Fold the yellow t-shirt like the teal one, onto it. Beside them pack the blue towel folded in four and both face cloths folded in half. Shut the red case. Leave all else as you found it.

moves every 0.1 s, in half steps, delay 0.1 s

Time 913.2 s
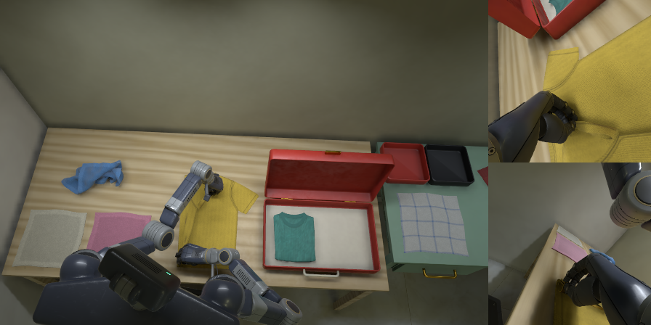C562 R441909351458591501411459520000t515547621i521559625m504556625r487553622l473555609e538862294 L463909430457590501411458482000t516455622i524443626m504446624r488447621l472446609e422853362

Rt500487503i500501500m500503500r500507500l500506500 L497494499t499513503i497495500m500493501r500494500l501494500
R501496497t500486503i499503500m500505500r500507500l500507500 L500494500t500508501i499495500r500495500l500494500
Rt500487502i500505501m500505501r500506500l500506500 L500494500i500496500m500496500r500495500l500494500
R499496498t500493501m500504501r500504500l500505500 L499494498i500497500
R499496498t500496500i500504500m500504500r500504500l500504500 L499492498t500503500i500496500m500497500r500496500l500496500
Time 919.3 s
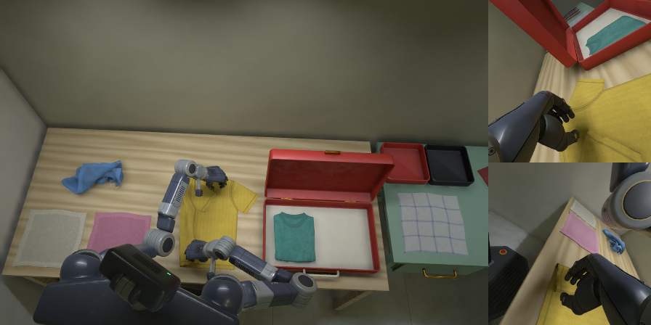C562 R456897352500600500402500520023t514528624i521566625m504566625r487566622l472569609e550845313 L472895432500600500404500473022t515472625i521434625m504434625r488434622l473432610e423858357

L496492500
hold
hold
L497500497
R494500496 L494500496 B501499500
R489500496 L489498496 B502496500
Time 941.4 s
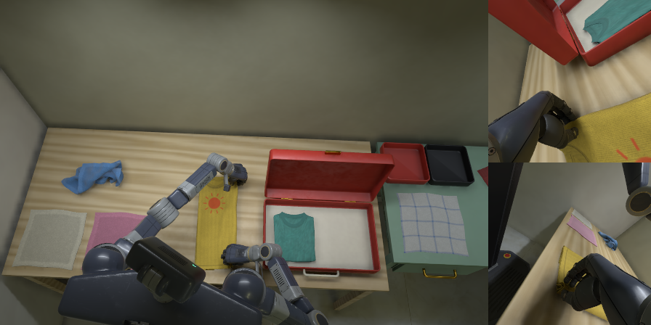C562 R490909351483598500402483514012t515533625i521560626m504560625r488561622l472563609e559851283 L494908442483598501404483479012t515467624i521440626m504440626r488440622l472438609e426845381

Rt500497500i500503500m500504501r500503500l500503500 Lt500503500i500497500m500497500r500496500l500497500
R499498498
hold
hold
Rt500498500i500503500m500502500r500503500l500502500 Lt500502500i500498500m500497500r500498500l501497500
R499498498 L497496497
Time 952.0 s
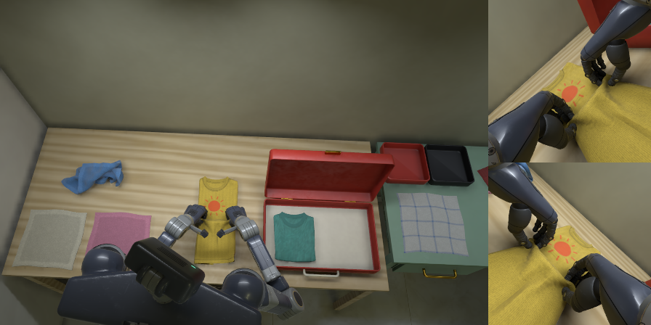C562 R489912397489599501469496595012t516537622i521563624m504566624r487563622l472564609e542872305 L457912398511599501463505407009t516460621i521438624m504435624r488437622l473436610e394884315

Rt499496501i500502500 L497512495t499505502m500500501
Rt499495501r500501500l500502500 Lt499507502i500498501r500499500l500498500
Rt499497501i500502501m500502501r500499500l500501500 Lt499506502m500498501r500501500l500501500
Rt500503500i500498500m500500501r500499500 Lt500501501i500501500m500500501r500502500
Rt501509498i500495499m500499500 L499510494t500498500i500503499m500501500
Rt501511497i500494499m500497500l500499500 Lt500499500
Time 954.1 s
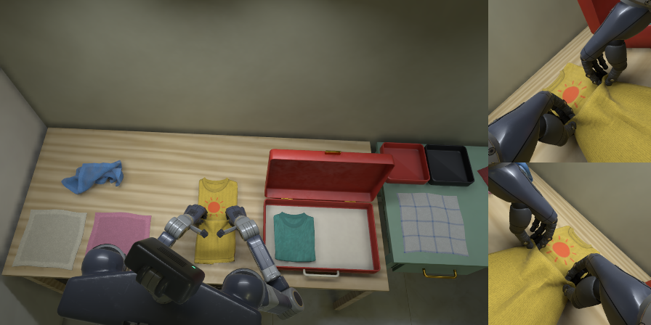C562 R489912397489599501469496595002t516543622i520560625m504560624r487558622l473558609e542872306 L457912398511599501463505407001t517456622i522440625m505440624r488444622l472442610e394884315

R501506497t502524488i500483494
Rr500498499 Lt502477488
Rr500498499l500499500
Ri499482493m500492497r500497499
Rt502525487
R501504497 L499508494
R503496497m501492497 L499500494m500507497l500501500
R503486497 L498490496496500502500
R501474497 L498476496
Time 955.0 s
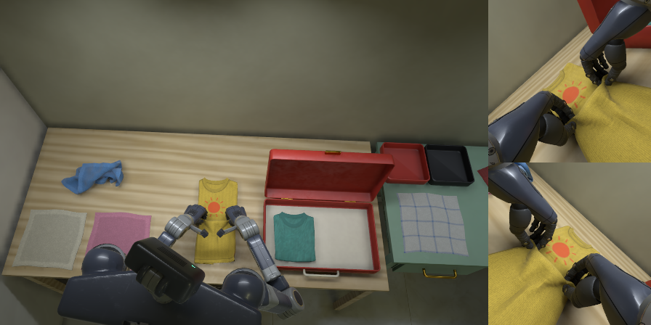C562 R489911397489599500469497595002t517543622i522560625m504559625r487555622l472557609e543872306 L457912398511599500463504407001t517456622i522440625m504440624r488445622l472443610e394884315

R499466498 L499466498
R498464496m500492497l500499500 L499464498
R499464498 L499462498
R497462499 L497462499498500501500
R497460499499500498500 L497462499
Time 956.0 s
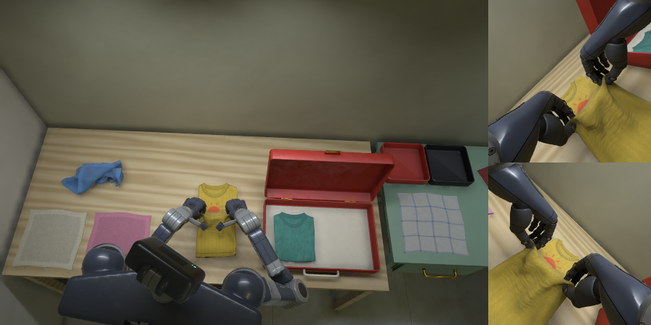C562 R489892397490600500469497595002t517543622i522560625m504559625r487555621l472556609e546868313 L457893398510600498463502407001t516456622i522440625m504441624r488445622l472444610e395884328

R498456501 L498456501
R497456499 L497456499
R499454498e516478530 L499454498
R499452498e519474531 L499452498
R497450499 L499450498
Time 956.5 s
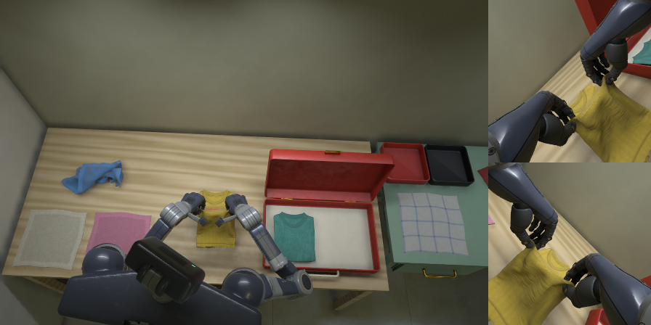C562 R489880397490600500469497595002t517543622i522560625m504559625r487555621l472556609e550864320 L457881398510600498463502407001t516456622i522440625m504441624r488445622l472444610e396883339

R497450499 L498450501
R499450498 L498450501
R499448498 L499446498
R497446499 L499446498
R497444499 L499446498
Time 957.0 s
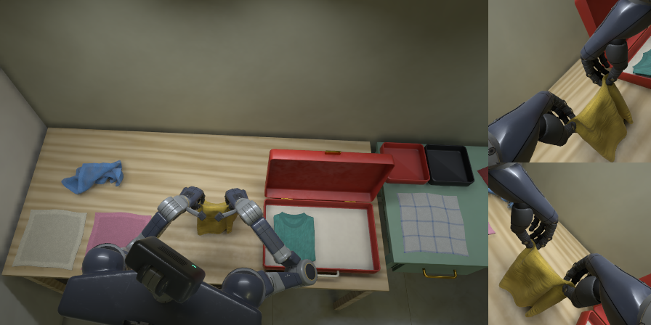C562 R489865397490600500469497595002t517543622i522560625m504559625r487555621l472556609e553857329 L457865398510600498463502407001t516456622i522440625m504441624r488445622l472444610e400878353

R499444498e512460534 L500444500e514464558
R499444498e512458534 L502440499e478442585
R497444499e509460533 L500442500e441416605
R497448499 L496450500e436410594
R497458497 L496460500e455426565
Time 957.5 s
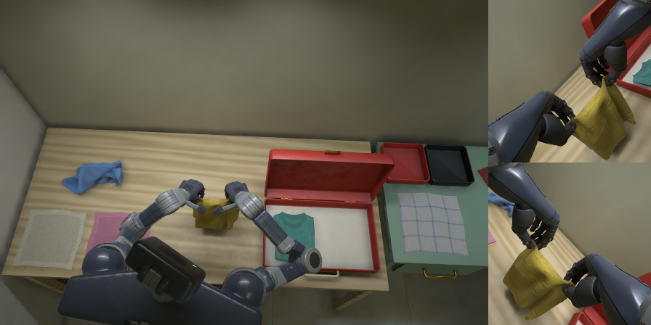C562 R489850397490600500469497595002t517543622i522560625m504559625r487555621l472556609e556846338 L458850399509600498463502407001t516456622i522440625m504441624r488445622l472444610e397863373

R498468496 L497468499e475448540
R499478498 L499478498e486468522
hold
hold
hold
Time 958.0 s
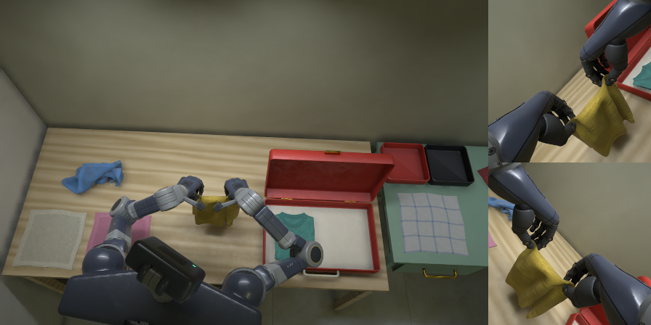C562 R489844397490600499469497595002t517543622i522560625m504559625r487555621l472556609e557841343 L457844399510600498463502407001t516456622i522440625m504441624r488445622l472444610e390851384

hold
hold
L498498496
hold
hold
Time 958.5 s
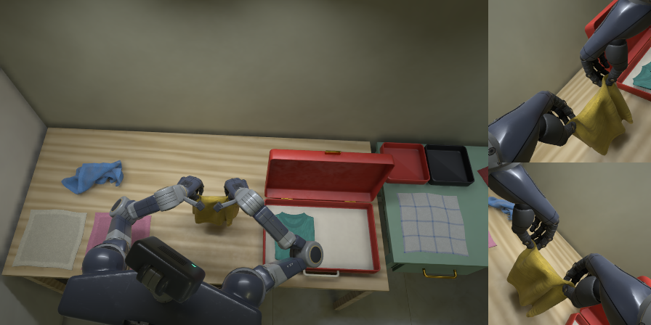C562 R489844397490600499469497595002t517543622i522560625m504559625r487555621l472556609e556841343 L457844398510600498463501407001t516456622i522440625m504441624r488445622l472444610e390851384

hold
hold
hold
hold
hold
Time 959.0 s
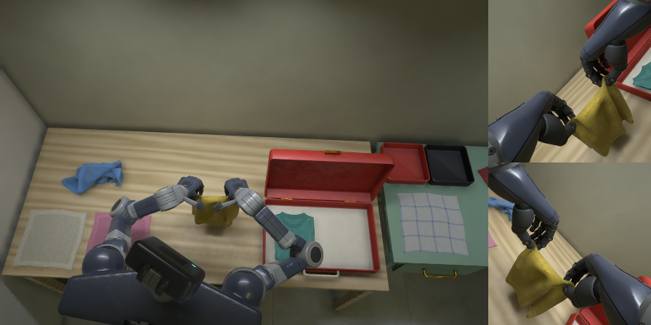C562 R489844397490600499469497595002t517543622i522560625m504559625r487555621l472556609e556841343 L457844398510600498463502407001t516456622i522440625m504441624r488445622l472444610e390851384

hold
hold
hold
hold
hold
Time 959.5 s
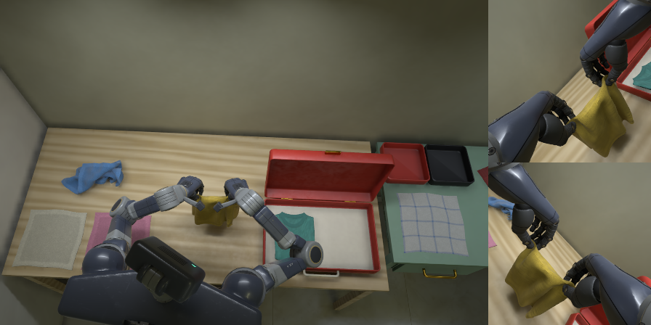C562 R489844397490600499469497595002t517543622i522560625m504559625r487555621l472556609e556841343 L457844398510600498463502407001t516456622i522440625m504441624r488445622l472444610e390851384

hold
hold
hold
R499494498503500501500 L497494499504498498500e493492503
R499490498504502500500 L497488497506498499500e489484510
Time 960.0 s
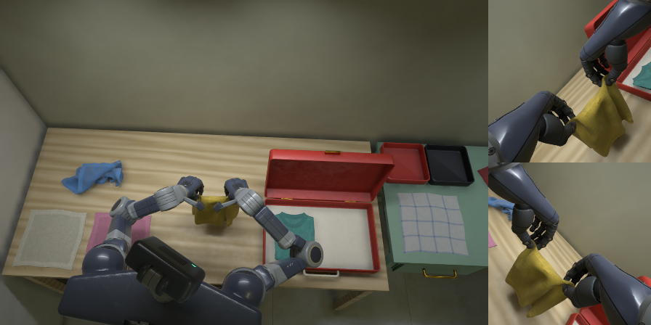C562 R489844397490599500469497595002t517543622i522560625m504559625r487555621l472556609e556841343 L457844398510600498463502407001t516456622i522440625m504441624r488445622l472444610e390851384

R498484496508502498500 L498484496508500498500e490480511
R498482496511500499500 L498482496511500499500e490478511
R501482497511500499500 L496480495511500499500e487478510
R501484497509500500500 L496482495510500498500e486478509
R498488496507500501500 L498488496506498499500e487480510
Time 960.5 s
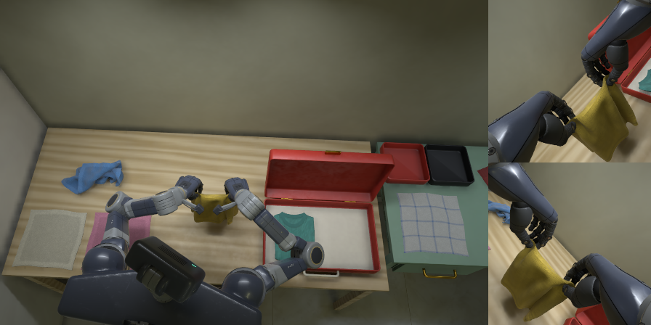C562 R489840398490599508470489595002t517543622i522560625m504559625r487555621l472556609e557840342 L457840398511599507463510407001t516456622i522440625m504441624r488445622l472444610e388845387

R498492496504500500500 L499490498504500500500i498519493e491482509
R499494498 Le493490503
L497498497502500499500t503477488
Lt503476488m501507497r500501500
hold
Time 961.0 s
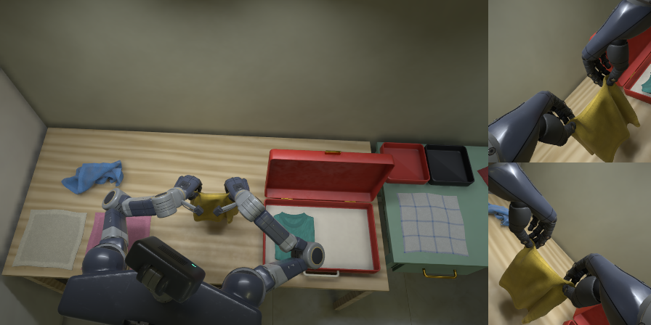C562 R489838398490599511470487594001t517543622i522560625m504559625r487555621l472556609e557840342 L457838398511599510464514408000t516456622i520440626m504441624r488445622l472444610e385842388

L499498498
Lm500508497l500501500
Li500520492
hold
Lr500501500 B500497500
B499490500
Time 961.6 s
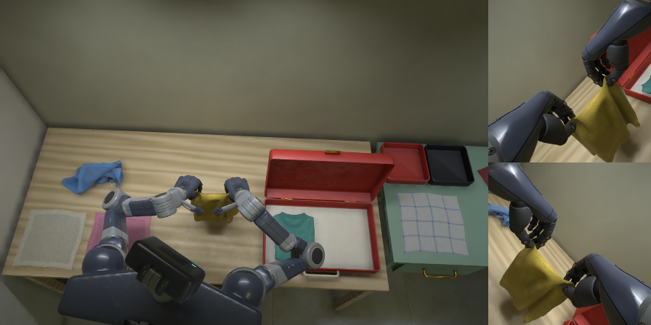C562 R489838398490599510470487594001t517543622i522560625m504559625r487555621l472556609e557840342 L457838399511599510464514408000t516456622i522440626m503441625r488446622l472445610e385842388

B497480500
B496469500
B496460500
B495453499
R504500498 B494447499
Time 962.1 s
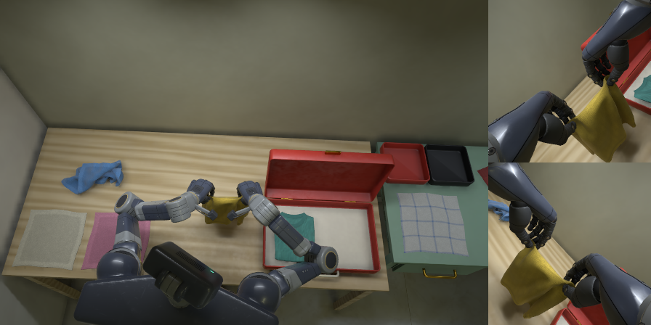C562 R503838393490599511470487594001t517543622i522560625m504559625r487555621l472556609e570840338 L471838394511599510464514408000t517456622i522440626m503441625r488447622l472445610e398842385

B493441500
B493438500
B492437500
B492437499
B493438499
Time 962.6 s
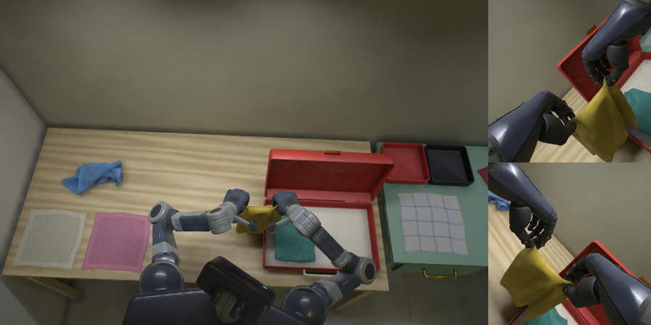C562 R536838384490599510470487594001t517543622i522560625m504559625r487555621l472556609e601840329 L504838385511599510464514408000t517456622i522440626m503441625r488447622l472445610e429842376

B494442500
B494447500
B494453500
B495460500
B496469500
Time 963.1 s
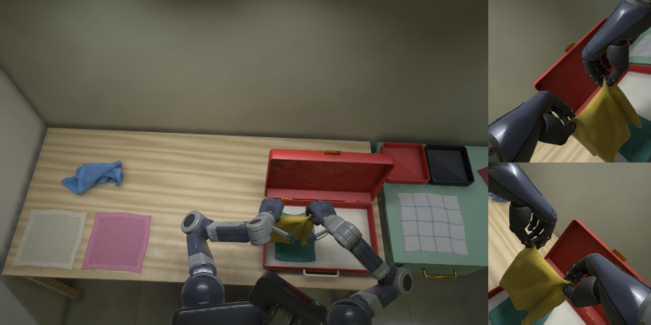C562 R565838375490599510470487594001t517543622i522560625m504559625r487555621l472556609e631840320 L533838376511599510464514408000t517456622i522440626m503441625r488447622l472445610e459842367

B498479499
B499489500
hold
hold
hold
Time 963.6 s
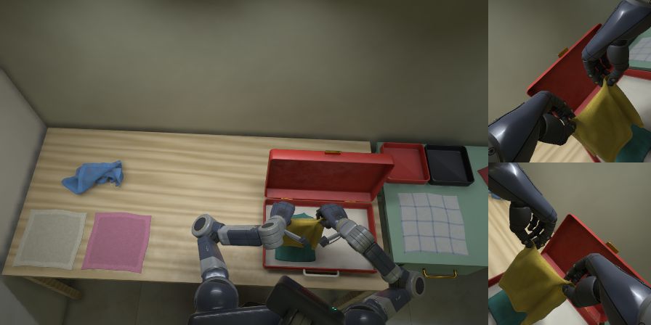C562 R572838373490599510470487594001t517543622i522560625m504559625r487555621l472556609e640840318 L540838374511599510464514408000t517456622i522440626m503441625r488447622l472445610e468842364

hold
hold
hold
hold
hold
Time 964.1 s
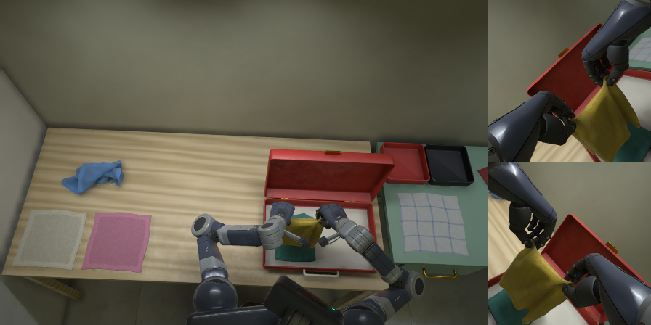C562 R572838373490599511470487595001t517543622i522560625m504559625r487555621l472556609e640840317 L540838374511599510464514408000t517456622i522440626m503441625r488447622l472445610e469842364

hold
hold
hold
hold
hold
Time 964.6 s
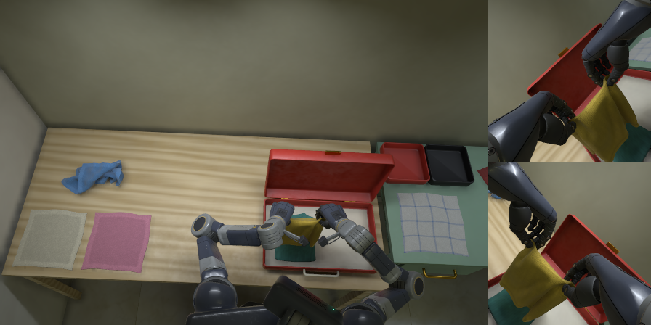C562 R572838373490599510470487594001t517543622i522560625m504559625r487555621l472556609e640840317 L540838374511599510464514408000t517456622i522440626m503441625r488447622l472445610e469842364

hold
hold
hold
hold
hold
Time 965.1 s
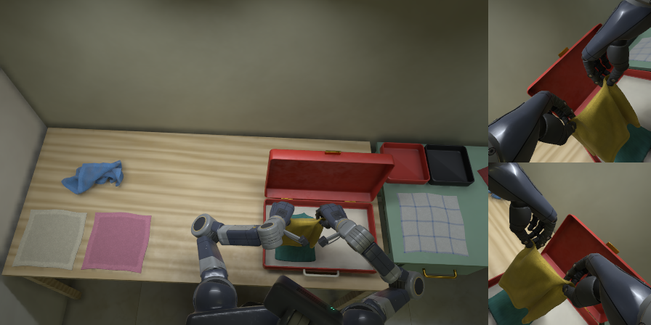C562 R572838373490599510470487594001t517543622i522560625m504559625r487555621l472556609e640840317 L540838374511599510464514408000t517456622i522440626m503441625r488447622l472445610e469842364

hold
hold
hold
hold
hold
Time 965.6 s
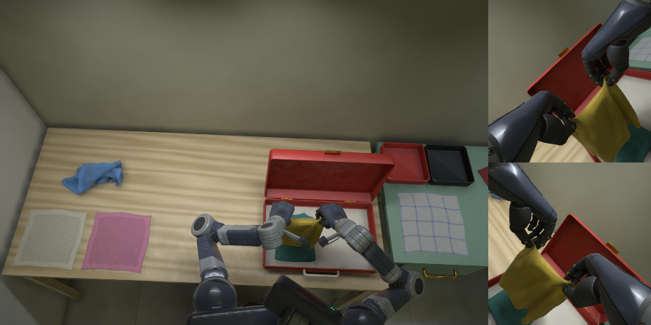C562 R572838373490599510470487594001t517543622i522560625m504559625r487555621l472556609e640840317 L540838374511599510464514408000t517456622i522440626m503441625r488447622l472445610e469842364

R501498513504500500500 L501498513504500500500e484488503
R504498531506500499500 L504498531506500499500e471478505
R507498548511500499500 L505500548509500500500e472484502
R506498557513500499500 L506500557513500499500e479496497
R508500560513502500500 L507498558514500498500
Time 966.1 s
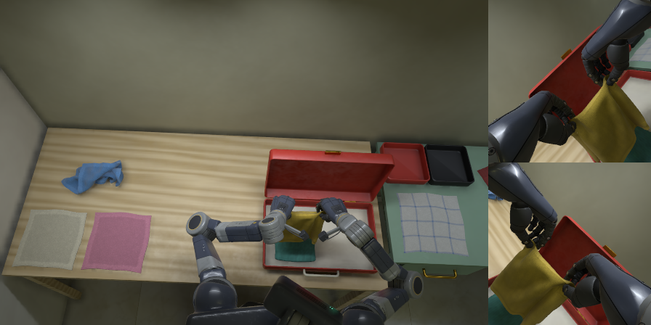C562 R573838382490598516470481594001t517543622i522560625m504559625r487555621l472556609e640841318 L541838383511598516464518409000t517456622i522440626m503441625r488447622l472445610e464839365

R507500558515502500500 L505498559515498500500
R506500555515500500500 L505500557513498500500
R504498556515500500500 L504500556513500500500
R501500559513500500500 L500500557514500498500
R500502562513502499500t502525487e489500514 L500502562513500499500
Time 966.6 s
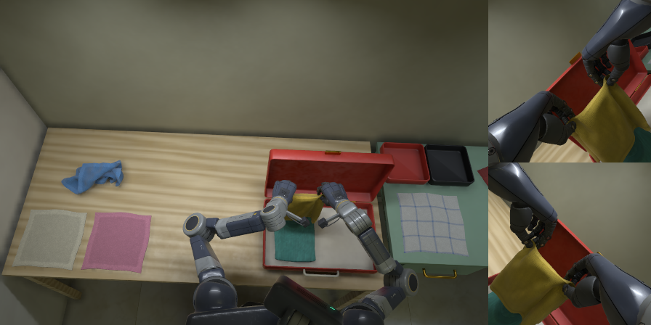C562 R575838397491596527470471591001t517543622i522560626m504559625r487555621l472556609e637843320 L543838398511596527464529411000t517456622i522440626m503441625r488447622l472445610e461839364

R502506561513502499500e490500511 L500506562513500499500
R501506555513500500500e489506510 L501508555513498499500
R501508539513500500500m501491496 L501510539513498499500
R500512524511502499500 L500510524513500499500
R499518512509500500500 L499518512
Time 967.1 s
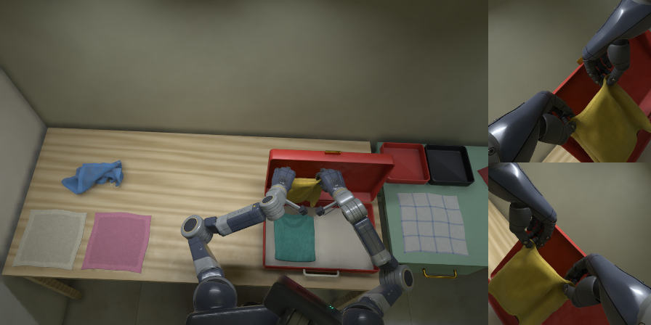C562 R575841414491592539471460587001t517544622i522560626m504559625r487555621l472556609e634844322 L543841415511592538465540415000t517456622i522440626m503441625r488447622l472445610e459841362

R499526503504500500500 L499526503504500500500
R500536500 L499536498
R500542500503500501500 L499542498502500499500
R501542497 L499542498
R500540496 L499540498
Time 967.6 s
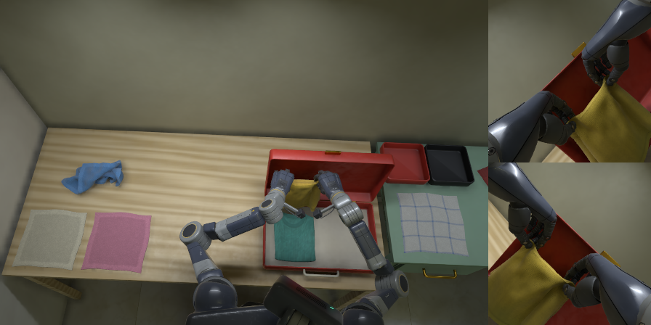C562 R575850415491590542471457585001t517544622i522560626m505560625r487555621l472556609e632851319 L543850416511590541465543417000t517456622i522440626m503441625r488447622l472445610e458847358

R499536494e494518483 L499538494502500499500
R498536492e496516482 L498536492
R499534489e495520480 L499534487
R498532486e493522481 L498530486
R499526483e493520481 L499526483
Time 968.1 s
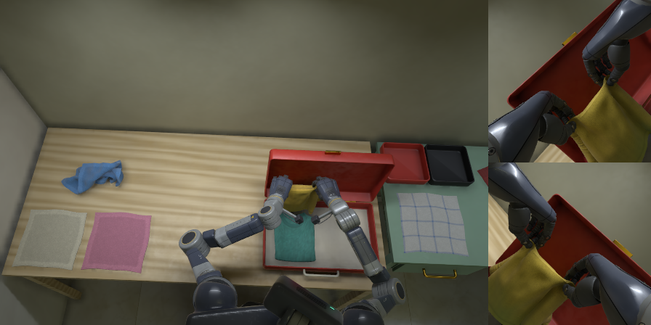C562 R575860414491590542471457585001t517544622i522560626m505560625r487555621l472556609e630857313 L543860415512590542465543417000t517456622i522440626m503441625r488447622l472445610e457854353

R500522480e494516478 L498522481
R498518477e495516476 L498518477
R498516472e494518474 L498516472
R498512468e494518474 L499514470
R499508470e495516476 L497508470
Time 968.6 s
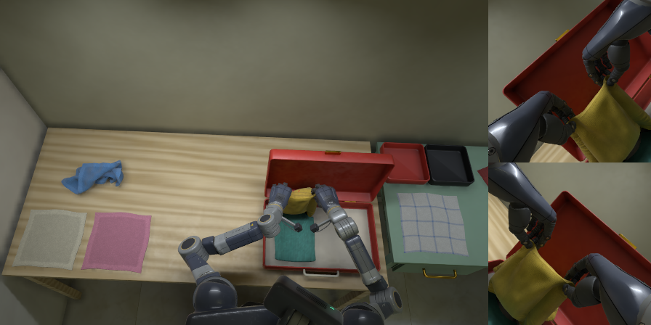C562 R575866408491590542471457585001t517544622i522560626m505560625r487555621l472556609e629863306 L543866409512590542465543417000t517456622i522440626m503441625r488447622l472445610e456859348

R497506475e496512482 L497506475
R498504481e498508486 L500504480
R499502489e499502494 L499502489
hold
R499498498
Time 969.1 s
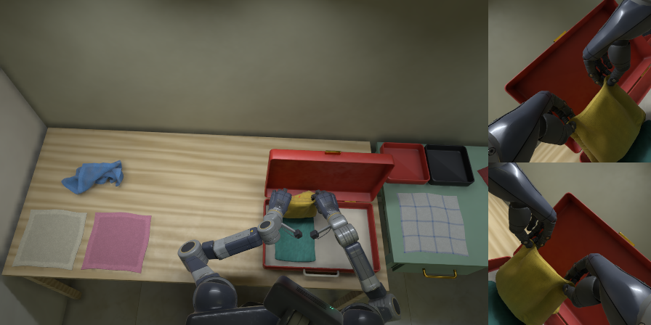C562 R575867403491590542471457585001t517544622i522560626m505560625r487555621l472556609e628866301 L543867404512590542465543417000t517456622i522440626m503441625r488447622l472445610e455862345

hold
L498498496
hold
hold
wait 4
R499500489 L499500489
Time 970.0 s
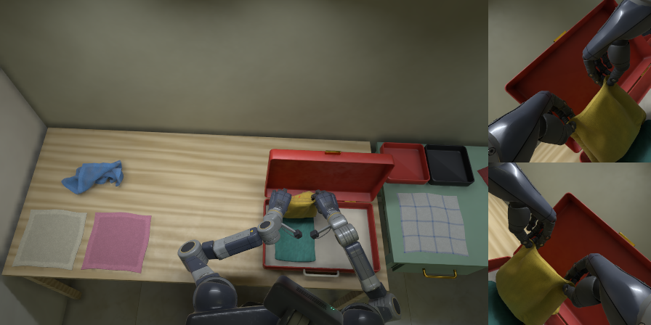C562 R575867403491590542471457585001t517544622i522560626m505560625r487555621l472556609e628866301 L543867404512590542465543417000t517456622i522440626m503441625r488447622l472445610e455862345

R499504478 L500504480498500501500
R499508470497502499500 L499508470
R498510463 L498510463498500501500
R499512461497500499500 L498512461496500500500
R498512463496500500500 L498514463496500500500e499510487
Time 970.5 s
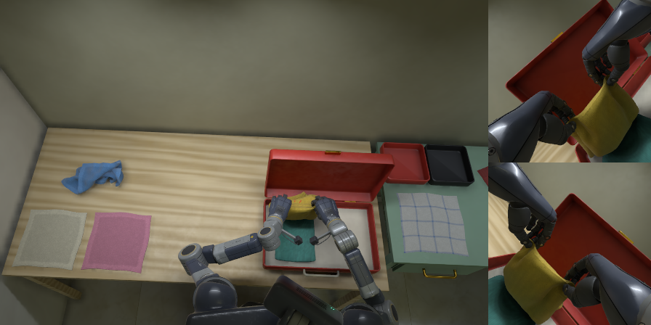C562 R575869396491591541471458586001t517544622i522560626m505560625r487555621l472556609e626869296 L543870397511591540465542416000t517456622i522440626m503441625r488447622l472445610e455864343

R498514463496500500500 L498514463e499508487
R498518463496500500500 L499514465496500502500
R499516465 L499516465496500500500
R499516465496500500500e492508468 L497518466496500500500
R498518468 L497520466496500500500
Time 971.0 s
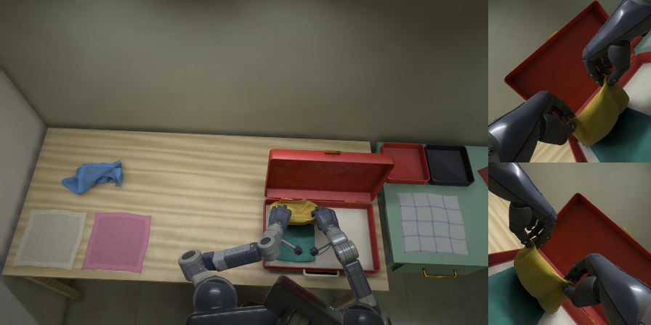C562 R575874387491592538471461587001t517544622i522560626m505559625r487555621l472556609e622873286 L543874388511592537465539415000t517456622i522440626m503441625r488447622l472445610e455867338

R498522468496500500500 L498520468496500500500
R498524468494498501500 L498522468494500501500
R497522470494498501500 L497524470494500501500
R497524470495500498500 L497526470496500500500
R499526470495500498500 L497524470496500500500e492506484
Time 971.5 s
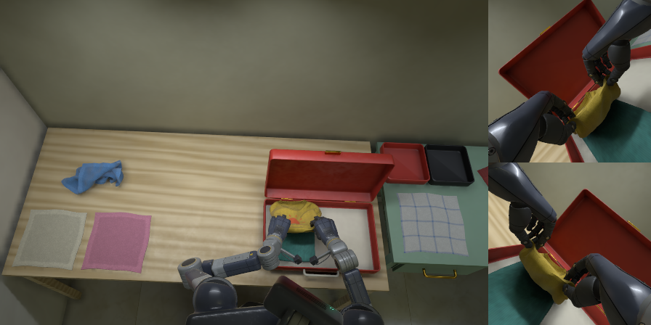C562 R574880379491594534471465589001t517544622i522560626m505559625r487555621l472556609e619875276 L542880379511594532465534413000t517456622i522440626m503441625r488447622l472445610e454871332

R499526470494500501500 L499524470494500501500e493504490
R499526470494500501500 L497526470
R499526470494500501500 L497526470494502501500
R498524472494500501500e526480479 L498526472494502501500
R498526472494500501500e540472486 L498526472494500501500
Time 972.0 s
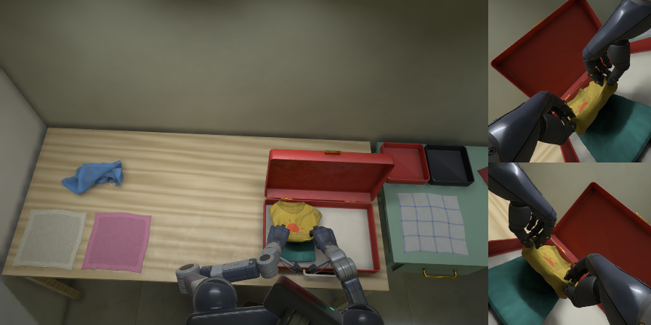C562 R574888371491595529471470591001t517544622i522560626m505559625r487555621l472556609e620874268 L542888372511595528464530411000t517456622i522440626m503441625r488447622l472445610e452873327

R498528472493498499500e544470491 L498526472494500501500
R498528472493498499500e539470493 L498528472492500502500
R498526472492500502500e535470495 L499528474491500500500
R499526474492500502500e534470497 L499528474493500499500
R499528474491500500500e535472504 L497526475491500500500t502476488
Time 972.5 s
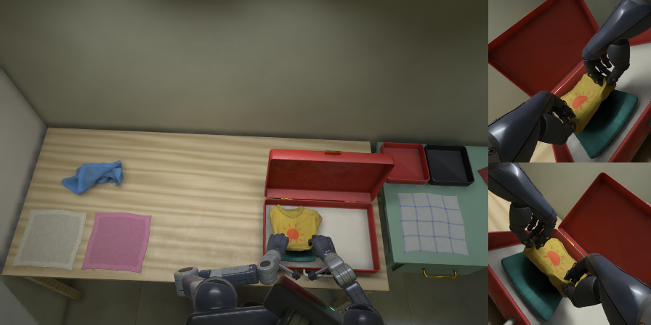C562 R574895364491597523471475592001t517544622i522560626m505559625r487555621l472556609e630866264 L542895365511597522464524410000t517456622i522440626m503441625r488447622l472445610e450873325

R498526477491500500500e530474508 L498524477491502500500
R500522480491500500500e520482504 L499522478492502502500
R497516484494498501500e509492500 L499518483492500502500m501509497l501501500
R499512487496500500500e504498498 L499514487i498520492
R498506492497500499500 Lt502475487
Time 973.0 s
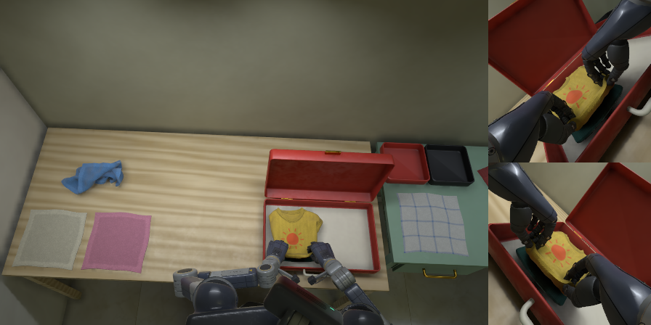C562 R574902358490598515470482594001t517543622i522560626m505559625r487554621l472556609e636860265 L542902359511598514464517408000t517456622i522440626m504441625r488447622l472445610e449873324

Lr500501500
Li497520492
L498500496
Li497521492
hold
Lm500509496l500501500
Lt503474486i498521491
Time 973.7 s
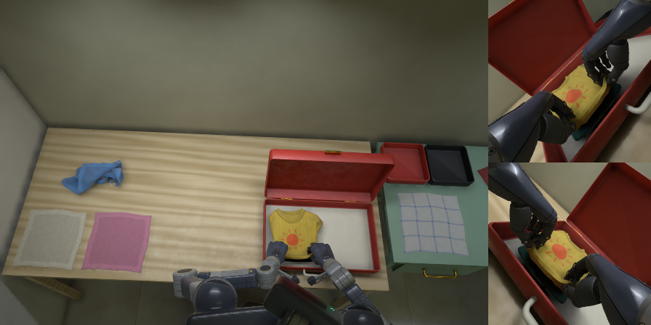C562 R574902357491598514470483594001t517543622i522560626m505559625r487554621l472556609e637860265 L542902358511598514464517408000t516456622i521441626m504441625r488448622l473446610e449873323

Lm501509496r500501500
hold
hold
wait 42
R499502498 L499502498498500501500
R498506496498500501500 L499504498
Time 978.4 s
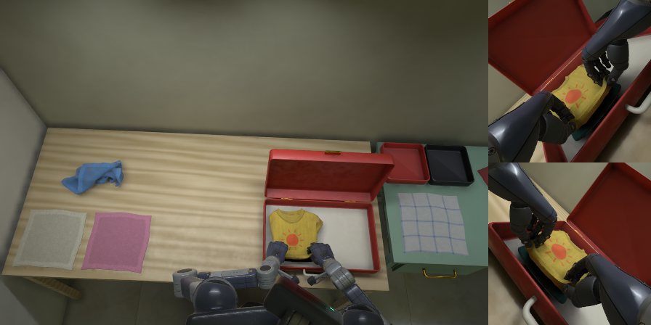C562 R574902357491598514470483594001t517543622i522560626m505559625r487554621l472556609e637860265 L542902358511598514464517408000t515456622i519441626m504442625r488449622l473447610e449873323

R500506496496500502500 L498506496497500499500
R500506496 L498506496t504474487
Rt501518492i498485495m500493498l500501500 Lt502481492i501517494m500507497r500498500l500498500
Rt499502499i499494498m500498499r500504500l500505500 L497502499498500501500t501498499i502507497m500502499r500494500l500495500
R500500500t498491502i499500500m500501500r500506500l500506500 Lt500509502i502500499m500498500r500490500
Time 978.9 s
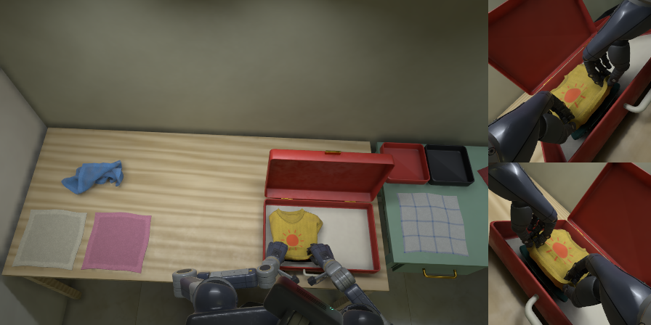C562 R574903357490599513470484594002t517543623i521560626m504559625r487555621l472557609e637860265 L542903358511599512464515408000t515456623i519441626m504442625r488448622l473446610e449873323

Rt498490502r500506500l500506500 Lt499511501i501499499l500495499
Rt498491501i500501500m499502500l500503500 Lt499510501i501498500m500497500l500494500
Rt499494501 Lt499507500
Rt499496500 Lt500502500i500499500m500499500
Rt500498500i500504500m500503500r500503500l500503500 Lt500501500i500496499m500497500r500498500l500497500
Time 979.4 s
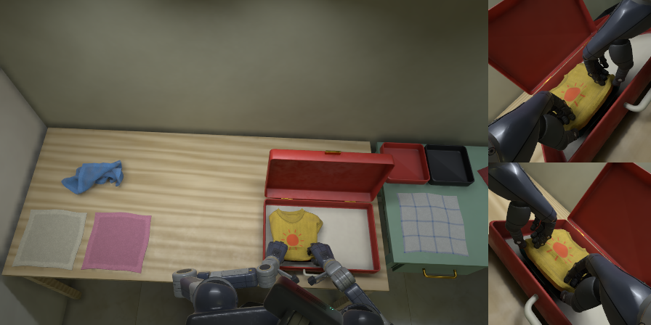C562 R574904357490599513470485594015t515531625i521560625m504561625r487561621l472563609e637860265 L541903358510599511464515408015t515470624i521440625m504439625r488439622l473437609e449873323

R497498499 L500498500
R498496501498500501500t500498500i500506500m500504501r500504500l500504500 L500496500t500502500i500494500m500496500r500496500l500496500
R498492501m500503500 L500492500t500502500i500497501
R500488500497498499500t500497500i500503500m500503500r500504500l500504500 L499488503497502499500t500504500i500497501m500496500r500496500l500496500
R499484503 L499484503
